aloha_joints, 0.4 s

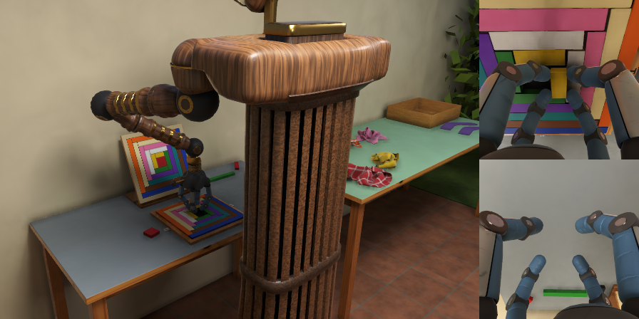R joints 84 86 -124 135 61 -70 13, 403 -379 929, 0 0 -100, 71 71 0, 70, tips 0 -45 179, 45 0 179, 0 45 179, -44 0 179. L joints 17 83 -127 112 66 -59 -32, 467 -10 840, 0 0 -100, 72 69 0, 36, tips 0 28 178, 28 -1 179, 1 -27 179, -28 1 178. Torso joints 453. Base. Camera -905 949 1715, 70 -62 -36, -66 -75 1
[0.299, 1.441, -2.223, 1.960, 1.144, -1.034, -0.553, 0.18, 0.000, 0.028, 0.178, 0.028, -0.001, 0.179, 0.001, -0.027, 0.179, -0.028, 0.001, 0.178, 1.458, 1.497, -2.166, 2.351, 1.072, -1.218, 0.223, 0.36, 0.000, -0.045, 0.179, 0.045, 0.000, 0.179, 0.000, 0.045, 0.179, -0.044, 0.000, 0.179, 0.453, 0.000, 0.000, 0.000]

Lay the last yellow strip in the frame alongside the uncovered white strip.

[0.299, 1.441, -2.223, 1.960, 1.143, -1.034, -0.553, 0.24, 0.000, 0.034, 0.178, 0.034, 0.000, 0.178, 0.000, -0.035, 0.179, -0.034, 0.000, 0.178, 1.458, 1.497, -2.166, 2.351, 1.072, -1.218, 0.223, 0.36, 0.000, -0.045, 0.179, 0.045, 0.000, 0.179, 0.000, 0.045, 0.179, -0.045, 0.000, 0.178, 0.453, 0.000, 0.000, 0.000]
